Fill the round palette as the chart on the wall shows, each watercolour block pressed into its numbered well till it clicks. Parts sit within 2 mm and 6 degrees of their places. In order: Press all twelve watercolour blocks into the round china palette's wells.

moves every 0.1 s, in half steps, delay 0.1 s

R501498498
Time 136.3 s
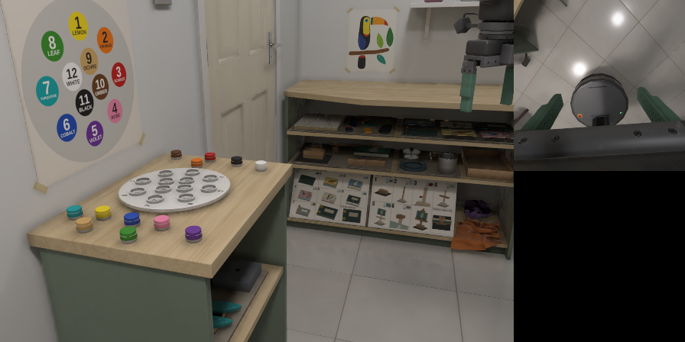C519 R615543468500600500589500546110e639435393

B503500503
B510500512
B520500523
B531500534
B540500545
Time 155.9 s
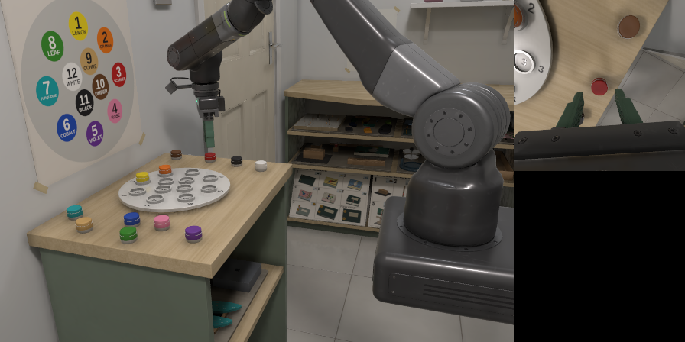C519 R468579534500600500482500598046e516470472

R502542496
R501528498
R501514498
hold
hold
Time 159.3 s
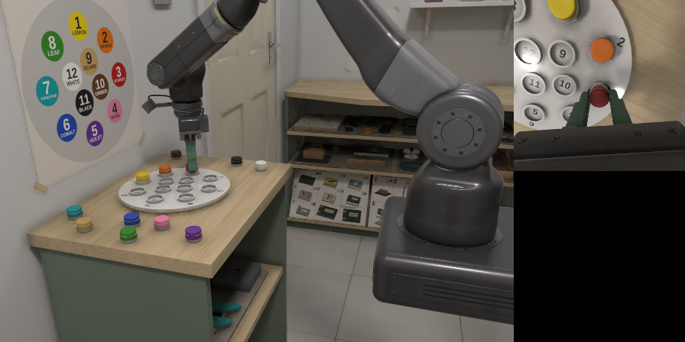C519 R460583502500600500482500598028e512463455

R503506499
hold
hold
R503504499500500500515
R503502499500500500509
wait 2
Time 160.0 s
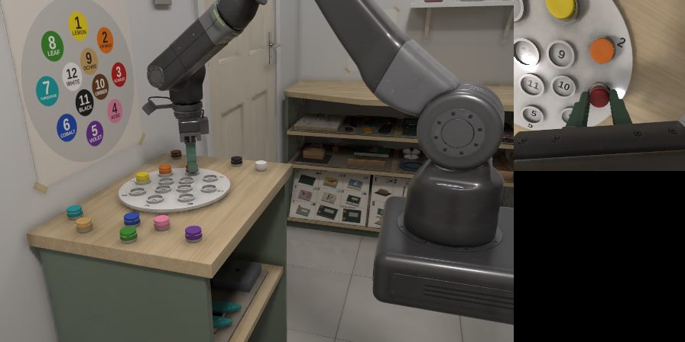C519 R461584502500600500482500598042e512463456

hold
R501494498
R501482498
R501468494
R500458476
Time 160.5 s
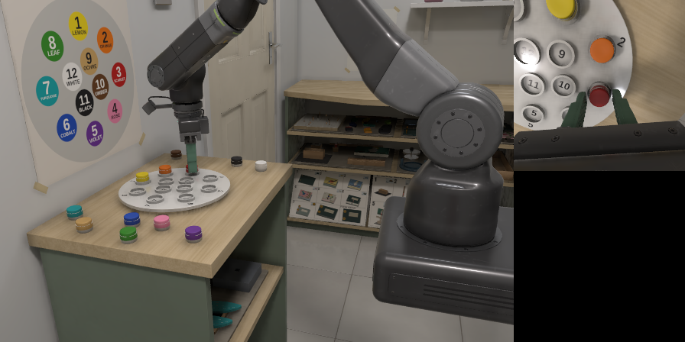C519 R461582502500600500482500598037e513461454

R497458453500500500509
R494474423
R492490403
R492498394
R492498394
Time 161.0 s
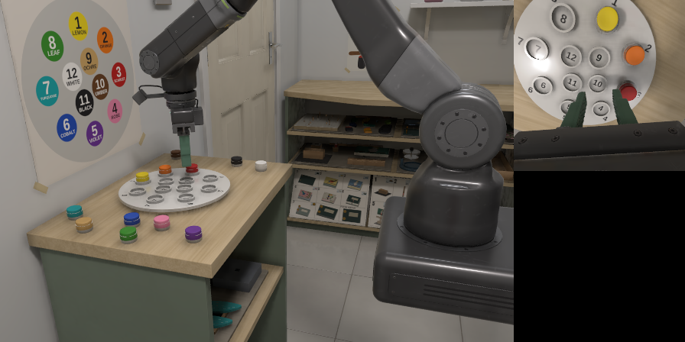C519 R459575486500600500482500598046e516455445

R494498395
R492498394
R492500394
R493502396
R494504408
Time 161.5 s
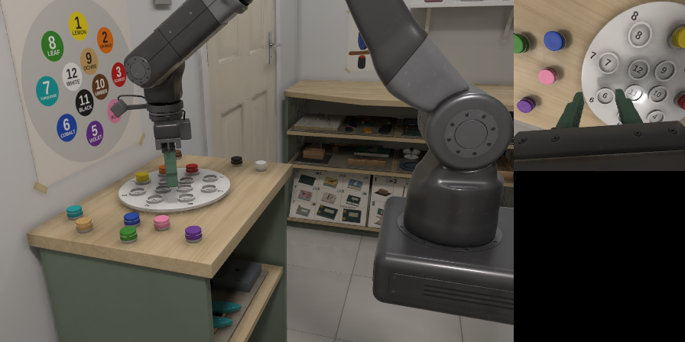C519 R456575454500600501482499598046e517451426

R495508421
R496508439
R497508457
R501504478
hold
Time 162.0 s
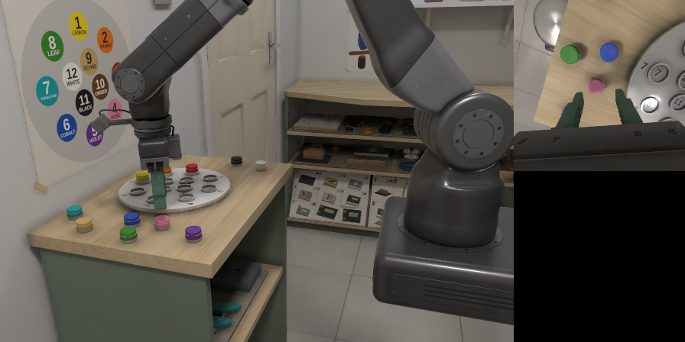C519 R455577437500600501482500598046e516451419

hold
hold
hold
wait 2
R503500503
hold
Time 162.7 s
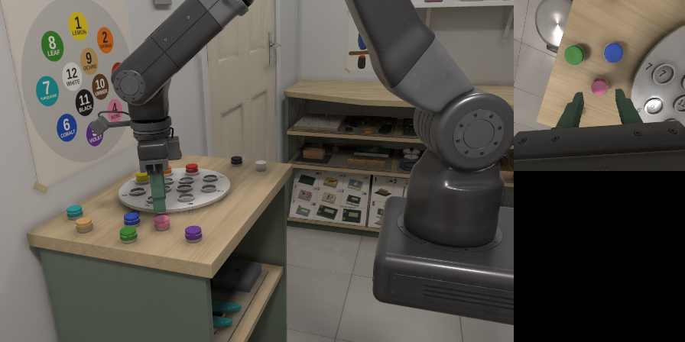C519 R455577436500600500482500598046e516451419

hold
hold
R503522499
R502542496500500500493
R501542498
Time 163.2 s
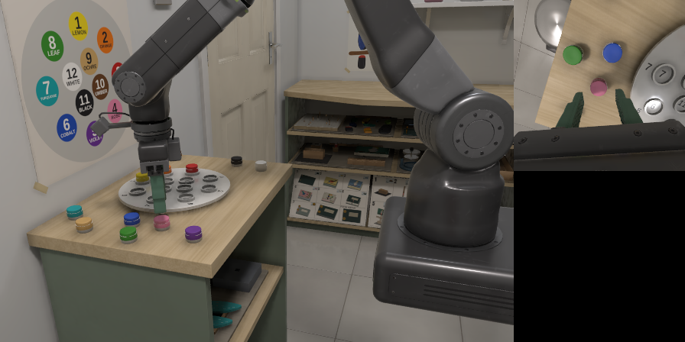C519 R455579437500600500482500598046e515452419

R503528499
R504514502
hold
hold
R501498498499500502461
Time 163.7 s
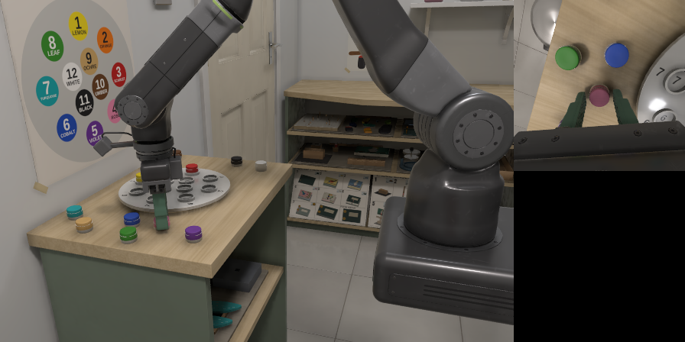C519 R455586437500600500482500598039e510456419

hold
R502498501
hold
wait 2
R502476501
R503454503
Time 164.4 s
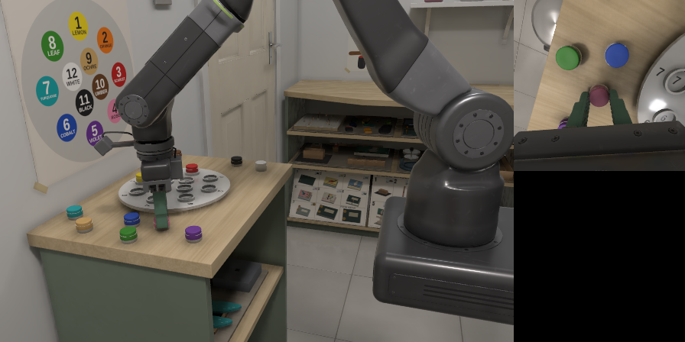C519 R455586436500600500482500598028e510455419

R510442522
R517446547
R526464575
R533486595
R535498605
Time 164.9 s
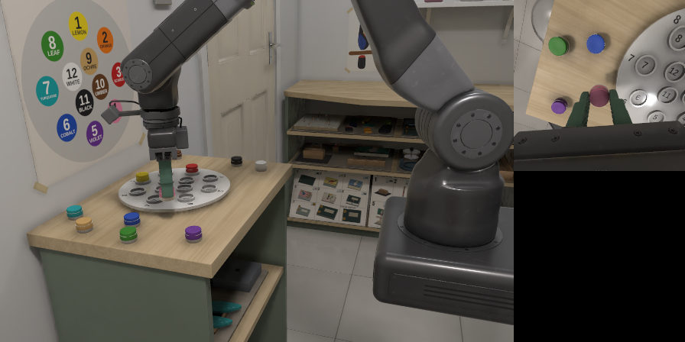C519 R458574446500600500482500598028e519449424

R537498606
R537498606
R536500603
R533506595
R529510585
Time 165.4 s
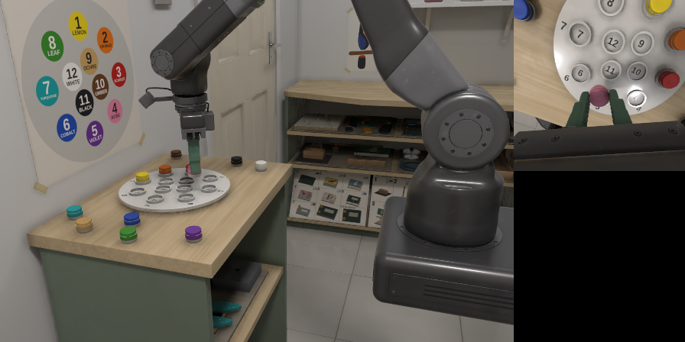C519 R468574478500600499482501598028e522450442

R523512567
R519512547
R509506524
hold
R501498498
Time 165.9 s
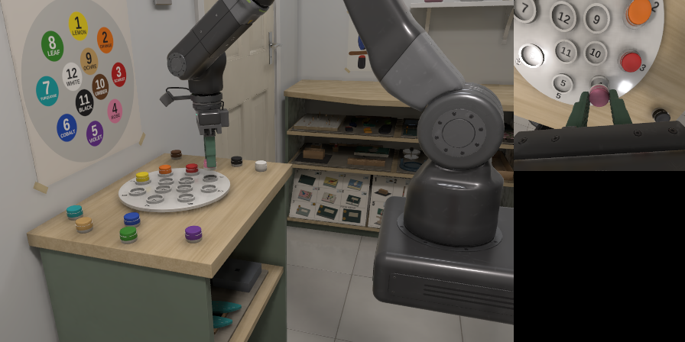C519 R473577492500600500482500598028e522452448

hold
hold
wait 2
R500498496
hold
hold
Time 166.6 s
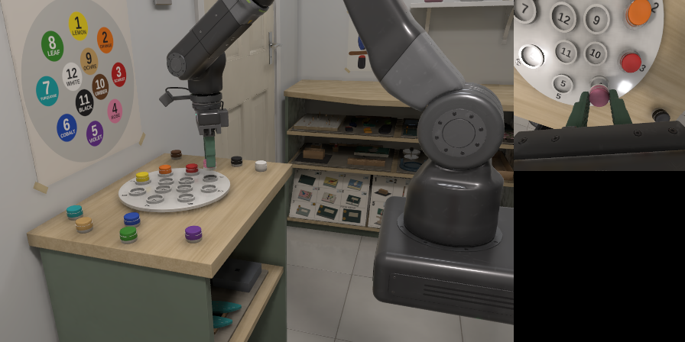C519 R473577491500600500482500598028e522452448

hold
R502510501
R500520500
R501522498
R501518498
R503514499
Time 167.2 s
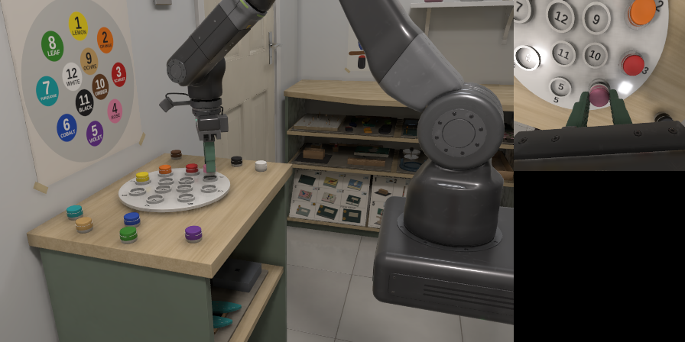C519 R473580491500600500482500598028e520454449

R503512499
R503512499
R501510498
R503508499
hold
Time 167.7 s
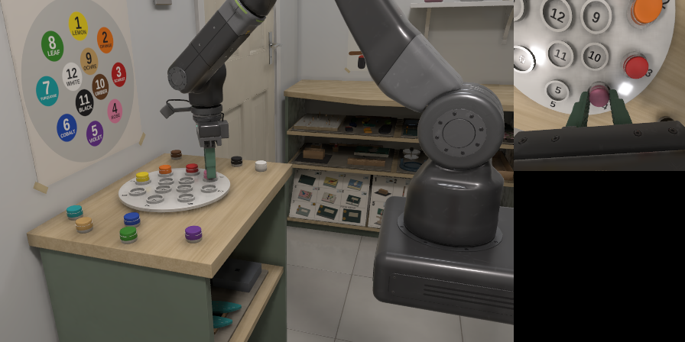C519 R473583491500600500482500598028e518455450

hold
R503506499500500500515
R503502499500500500509
hold
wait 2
R501496498
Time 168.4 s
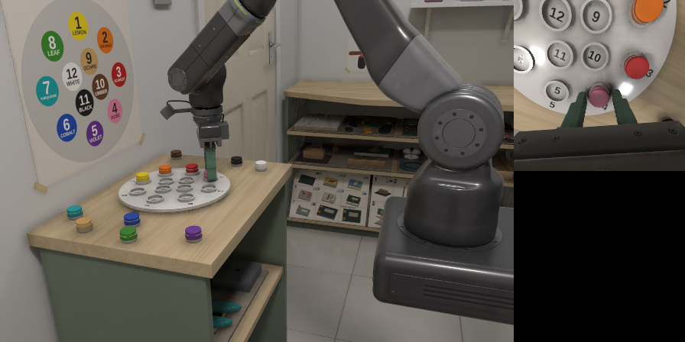C519 R473584491500600500482500598037e518456450

R501482498
R501466494
R502458475
R502462451500500500509
R500476421
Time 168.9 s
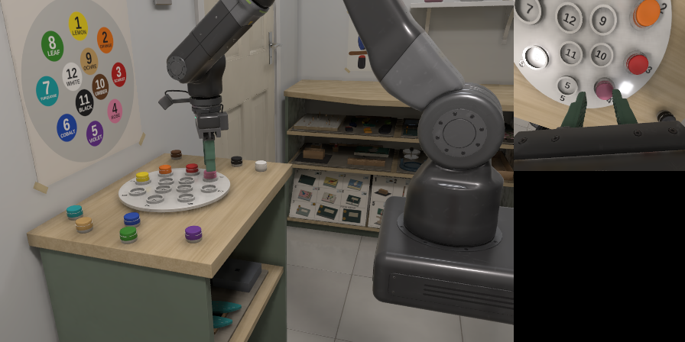C519 R473576486500600500482500598037e523451445

R498490401
R499496393
R499498393
R499500393
R499500393
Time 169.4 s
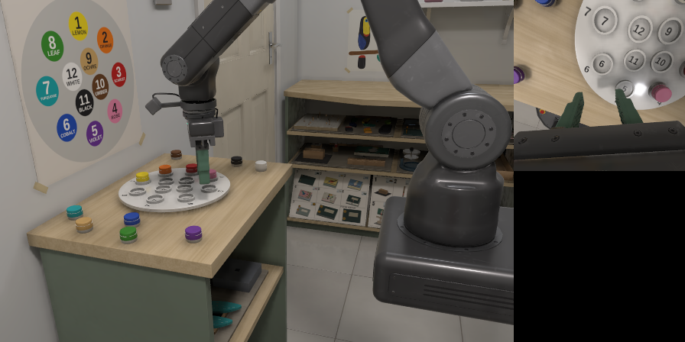C519 R472575460500600500482499598046e525446432

R499498393
R500500395
R501504407
R500508421
R500510439498500499500
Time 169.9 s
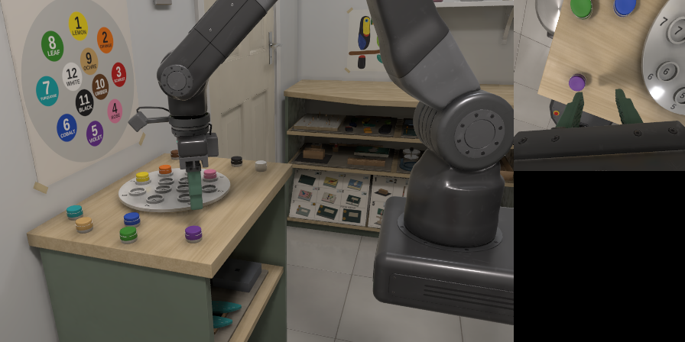C519 R471576430500600501482499598046e526444416

R501510457
R501504478
R502500495
hold
hold
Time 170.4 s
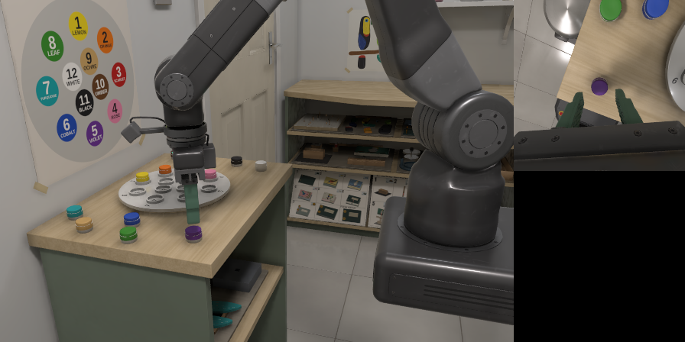C519 R471577424500600500482500598046e526445413

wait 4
R501500503
hold
R502498501
hold
R503510499
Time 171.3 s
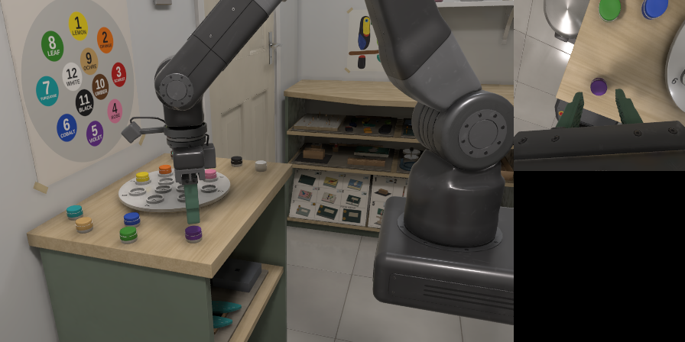C519 R471577425500600500482500598046e526445413

R503534499
R501544498500500500493
R500536500
R502520501
hold
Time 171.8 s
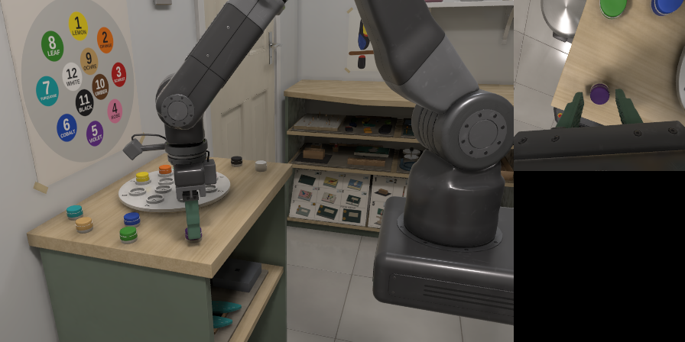C519 R471585424500600500482500598045e520449413

R503500499
R502498501500500500461
R502498501
hold
hold
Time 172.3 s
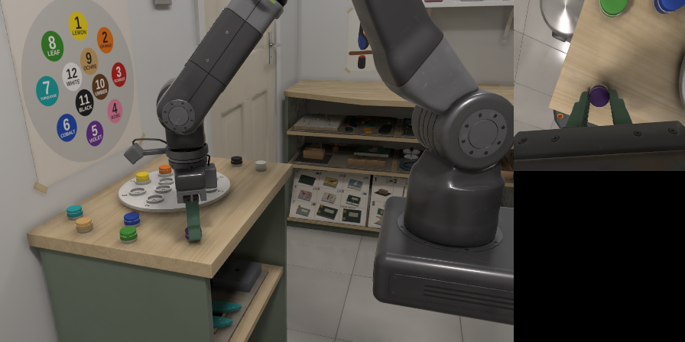C519 R471586424500600500482500598028e519449413

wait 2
R502480501
R501460503
R503446514
R503446532
R505462563
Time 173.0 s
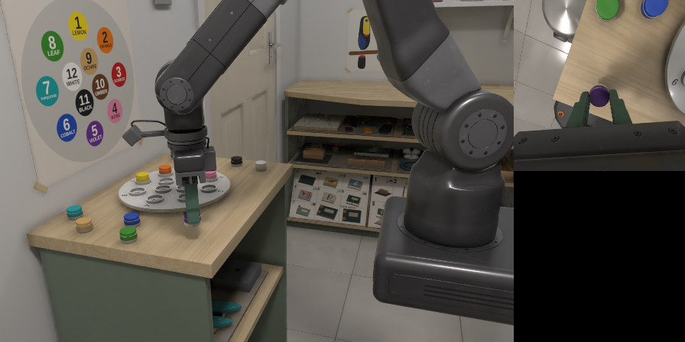C519 R471576428500600500482500598028e526444415

R506482590
R505494603
R506498605
R506500605
R505500603
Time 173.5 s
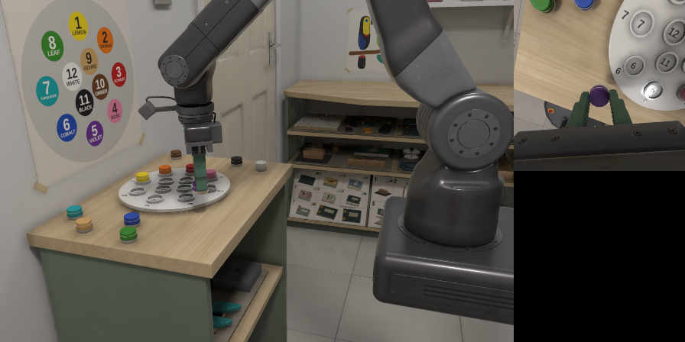C519 R472574452500600499482501598028e527444426

R507506593502500501500
R508510578
R505512559
R502510540
R502506520
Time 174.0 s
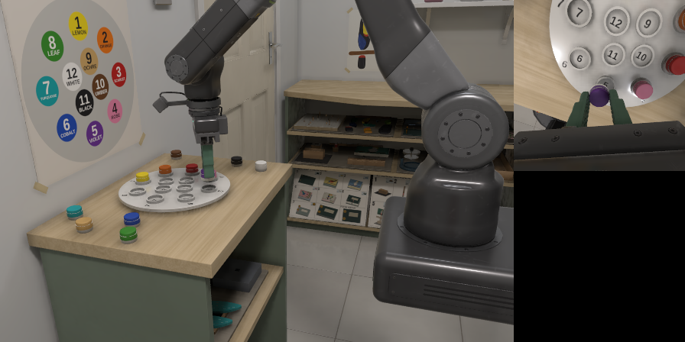C519 R474577474500600500482500598028e523448439

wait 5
R501498498
hold
hold
hold
R502510501
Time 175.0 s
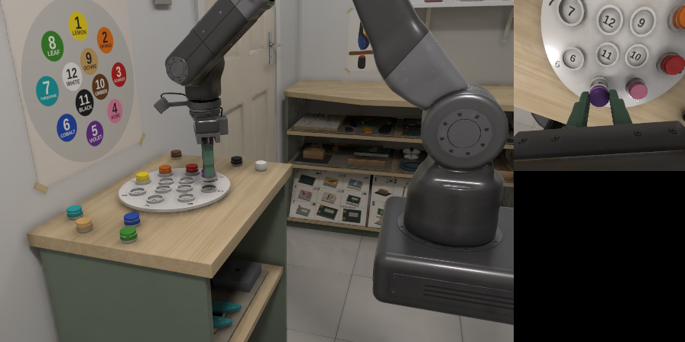C519 R473577475500600500482500598028e523449439

R502520501
R500522500
R501518498
R503514499
R503512499
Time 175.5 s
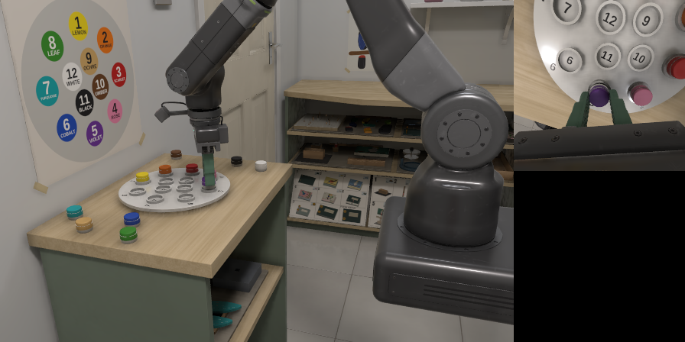C519 R473582475500600500482500598028e520451440

R502512501
R501510498
R503508499
hold
hold
R503504499500500500515
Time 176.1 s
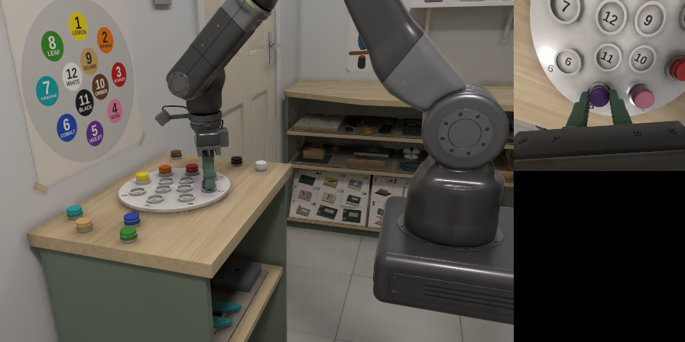C519 R473583475500600500482500598028e519452441

R503502499500500500509
hold
hold
hold
R503494499
R501480498
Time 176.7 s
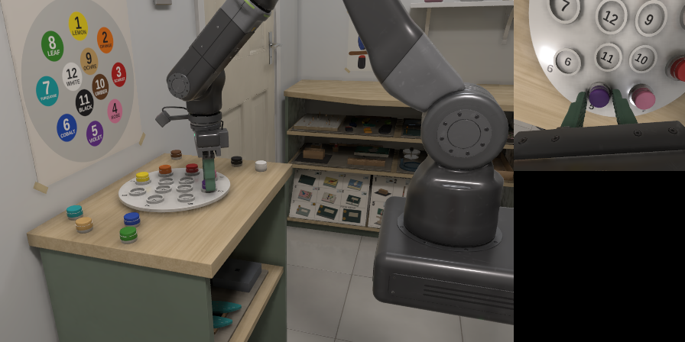C519 R473584475500600500482500598037e519452441

R496464494
R478458475
R458462456500500500509
R440478437
R428492425
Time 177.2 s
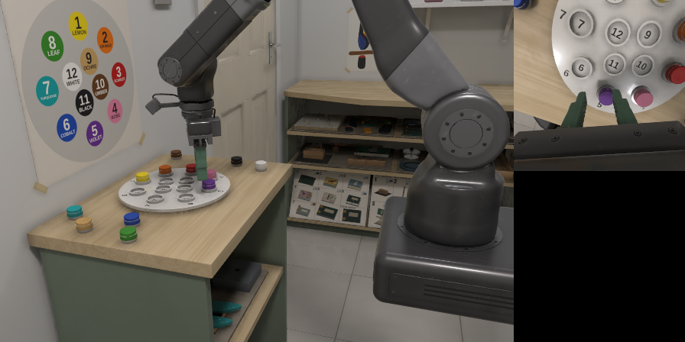C519 R468576470500600500482500598037e522449436

R426498420
R428500420
R432504427
R437508433
R451510448
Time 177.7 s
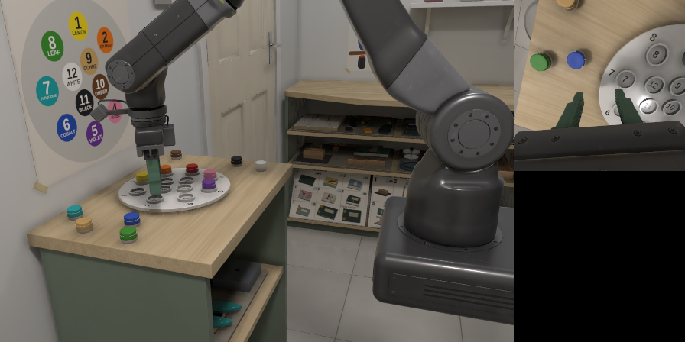C519 R446576447500600501482499598046e511456424

R466508463
R484504482
R496500494
hold
hold
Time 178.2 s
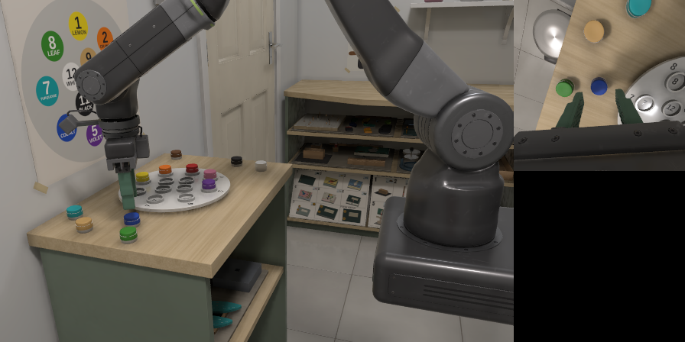C519 R440577440500600500482500598046e508458421

hold
hold
R503498503
hold
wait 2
R503522499
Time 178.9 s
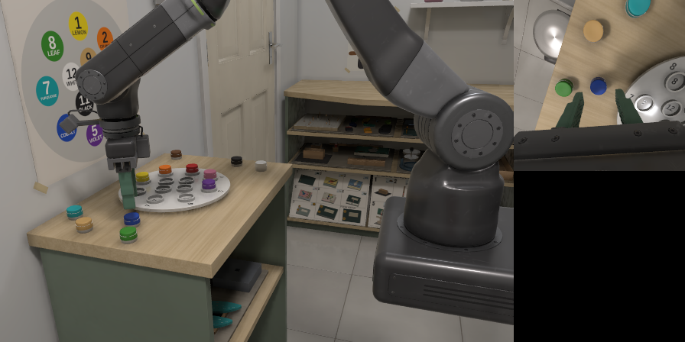C519 R440577441500600500482500598046e508458421

R501544498500500500493
R501544498
R501528498
R503512499
R502502501
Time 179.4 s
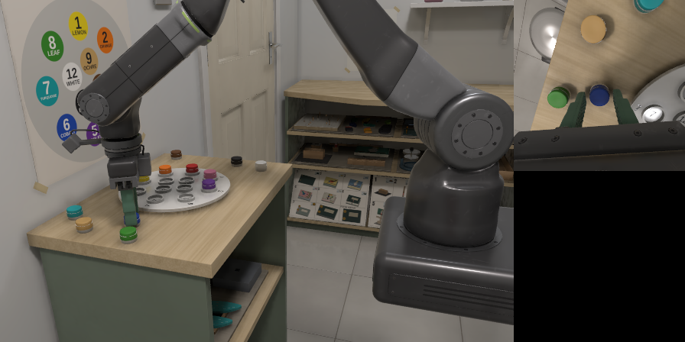C519 R440586440500600500482500598039e503462421

hold
R502498501500500500461
hold
hold
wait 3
R502478501
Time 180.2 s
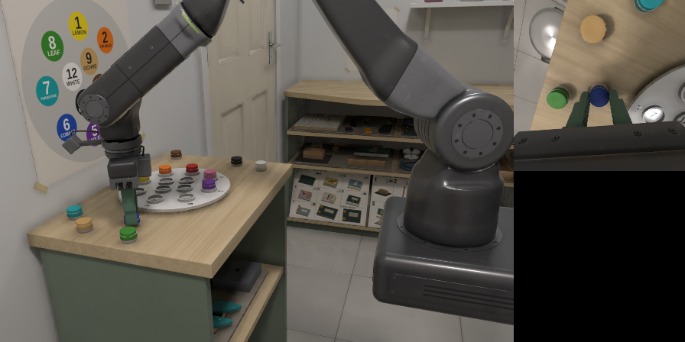C519 R440586440500600500482500598028e503462421

R505456502
R518442514
R534444532
R555464554
R570486570
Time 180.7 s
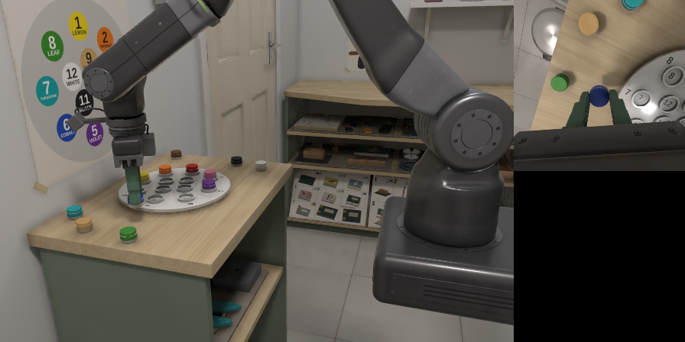C519 R445574445500600500482500598028e513454425

R572502571
R564508563
R551512548
R535512535
R519506517
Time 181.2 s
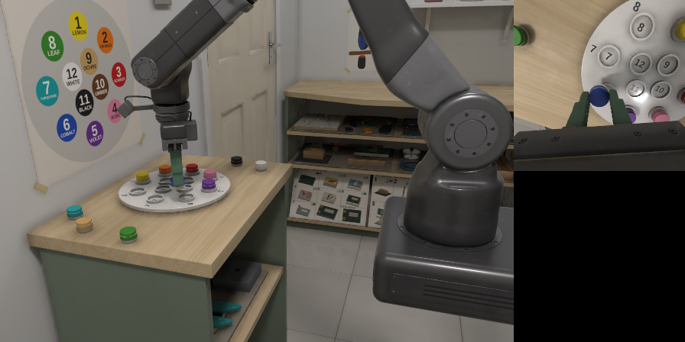C519 R461576462500600500482500598028e518451433

hold
R502498501
hold
R502502501
R503510499
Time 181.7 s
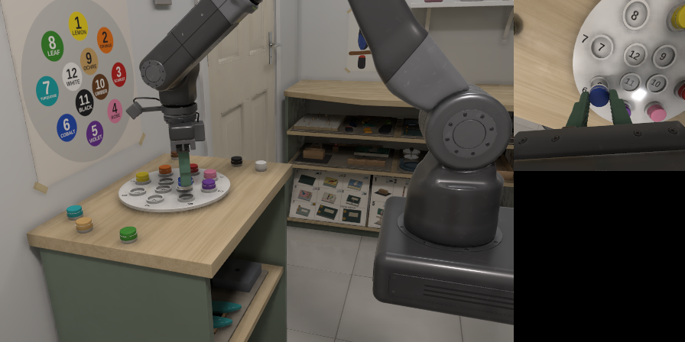C519 R463577463500600500482500598028e518451433

R500518500
R500520500
R500518500
R503516499
R502512501
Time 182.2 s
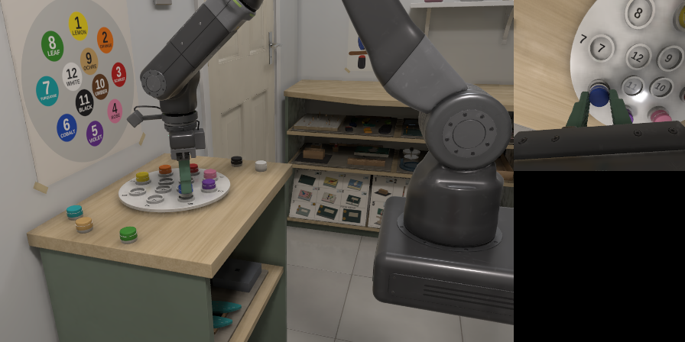C519 R462581463500600500482500598028e516453434

R502510501
R502510501
R502508501
hold
hold
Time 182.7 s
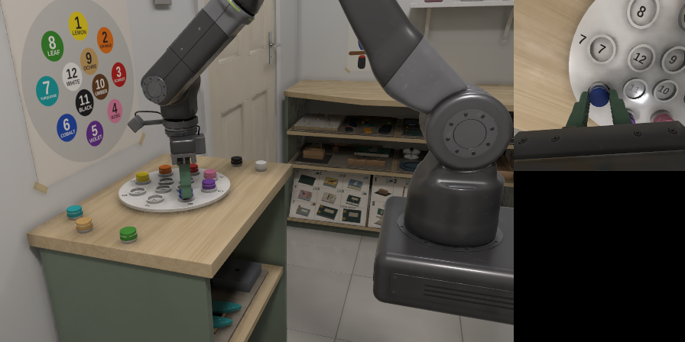C519 R462583463500600500482500598028e514454434

R502506501500500500514
R502502501500500500509
hold
hold
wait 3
R503496499
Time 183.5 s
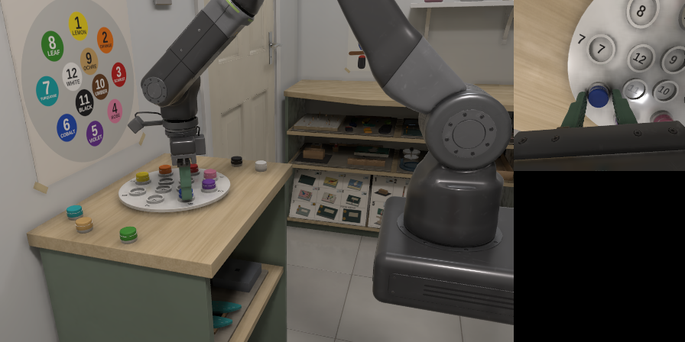C519 R462584464500600500482500598037e514454434

R503482499
R496468498499502502500
R476460494499512506500
R455460489500520509509
R427474481501524512500
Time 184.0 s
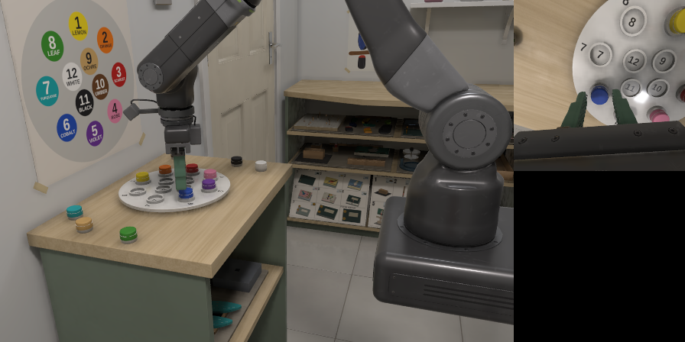C519 R459577463497600500488500599037e517452433

R405490478501526513500
R397500477501526513500
R397500477501524513500
R397498475501524513500
R399500476501526513500
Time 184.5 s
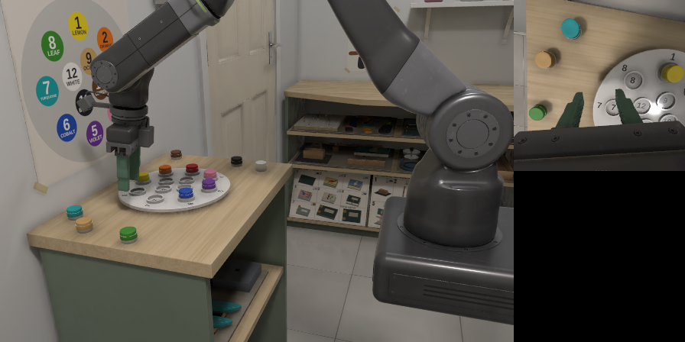C519 R432575457486599503512499599046e509458429

R411504479500526515500
R425508482501522513500
R442508488500514509500
R458508491
R480504496
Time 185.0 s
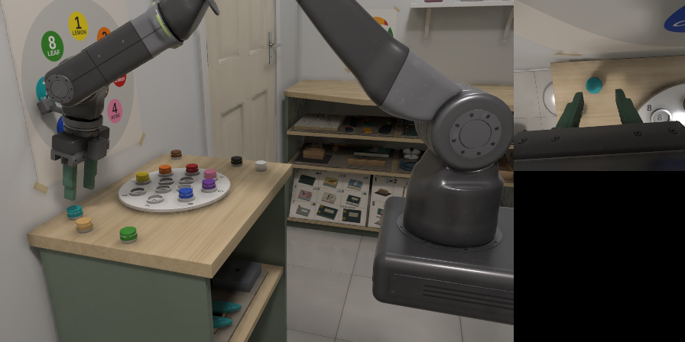C519 R410577452477597507530500595046e497469425

R496500498
hold
R502498501
R502502501
R499522497
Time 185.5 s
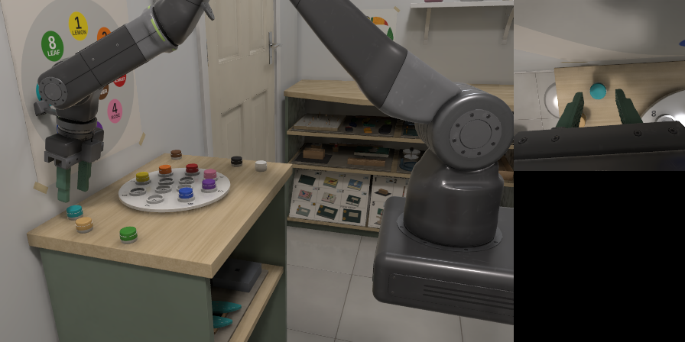C519 R409578451477597507530500595046e497470425

R498540495500500500493
R500540496
R503526499
R502512501
R502504501
